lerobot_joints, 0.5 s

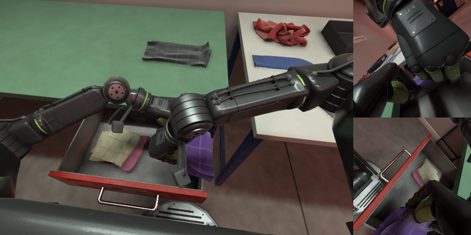R joints 86 14 -97 124 73 -70 21, 266 38 829, 7 -34 -94, 0 94 -34, 0, tips 15 34 125, 22 48 125, 5 51 126, -13 47 122, -28 49 109. L joints 43 45 -56 115 96 -52 -43, 368 34 825, 0 -35 -94, 0 94 -35, 0, tips 15 -37 126, 21 -52 126, 4 -51 126, -13 -47 122, -28 -49 109. Torso joints 339. Base. Head 7 56. Camera 93 10 1296, 56 7 -83, 12 -99 0
{"right_j1.pos": 86.4, "right_j2.pos": 13.7, "right_j3.pos": -97.2, "right_j4.pos": 124.2, "right_j5.pos": 72.9, "right_j6.pos": -70.3, "right_j7.pos": 21.0, "right_grip.pos": 0, "right_thumb_x.pos": 14.9, "right_thumb_y.pos": 34.3, "right_thumb_z.pos": 125.5, "right_index_x.pos": 22.4, "right_index_y.pos": 48.2, "right_index_z.pos": 124.9, "right_middle_x.pos": 4.7, "right_middle_y.pos": 50.9, "right_middle_z.pos": 125.8, "right_ring_x.pos": -12.9, "right_ring_y.pos": 47.1, "right_ring_z.pos": 122.2, "right_little_x.pos": -28.0, "right_little_y.pos": 48.6, "right_little_z.pos": 109.2, "left_j1.pos": 42.9, "left_j2.pos": 45.5, "left_j3.pos": -56.2, "left_j4.pos": 114.7, "left_j5.pos": 95.5, "left_j6.pos": -52.2, "left_j7.pos": -42.6, "left_grip.pos": 0, "left_thumb_x.pos": 14.6, "left_thumb_y.pos": -37.4, "left_thumb_z.pos": 125.5, "left_index_x.pos": 20.9, "left_index_y.pos": -52.0, "left_index_z.pos": 126.1, "left_middle_x.pos": 3.8, "left_middle_y.pos": -50.6, "left_middle_z.pos": 125.8, "left_ring_x.pos": -12.6, "left_ring_y.pos": -47.1, "left_ring_z.pos": 121.7, "left_little_x.pos": -27.7, "left_little_y.pos": -49.1, "left_little_z.pos": 109.3, "t1.pos": 339.4, "forward.pos": 0.0, "left.pos": 0.0, "turn_left.pos": 0.0, "pan.pos": 7.0, "tilt.pos": 55.6}

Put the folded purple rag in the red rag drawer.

{"right_j1.pos": 83.3, "right_j2.pos": 10.2, "right_j3.pos": -99.9, "right_j4.pos": 120.3, "right_j5.pos": 69.4, "right_j6.pos": -69.3, "right_j7.pos": 21.3, "right_grip.pos": 0, "right_thumb_x.pos": 17.2, "right_thumb_y.pos": 56.9, "right_thumb_z.pos": 117.5, "right_index_x.pos": 20.4, "right_index_y.pos": 39.7, "right_index_z.pos": 121.0, "right_middle_x.pos": 4.4, "right_middle_y.pos": 45.4, "right_middle_z.pos": 123.1, "right_ring_x.pos": -12.7, "right_ring_y.pos": 46.4, "right_ring_z.pos": 121.9, "right_little_x.pos": -27.8, "right_little_y.pos": 49.4, "right_little_z.pos": 109.2, "left_j1.pos": 38.7, "left_j2.pos": 46.7, "left_j3.pos": -55.7, "left_j4.pos": 111.8, "left_j5.pos": 97.9, "left_j6.pos": -50.9, "left_j7.pos": -50.2, "left_grip.pos": 0, "left_thumb_x.pos": 16.9, "left_thumb_y.pos": -60.2, "left_thumb_z.pos": 116.9, "left_index_x.pos": 19.8, "left_index_y.pos": -39.1, "left_index_z.pos": 121.1, "left_middle_x.pos": 4.5, "left_middle_y.pos": -44.3, "left_middle_z.pos": 122.8, "left_ring_x.pos": -12.6, "left_ring_y.pos": -47.3, "left_ring_z.pos": 121.7, "left_little_x.pos": -27.7, "left_little_y.pos": -49.8, "left_little_z.pos": 109.3, "t1.pos": 339.3, "forward.pos": 0.0, "left.pos": 0.2, "turn_left.pos": 0.0, "pan.pos": 6.9, "tilt.pos": 55.7}
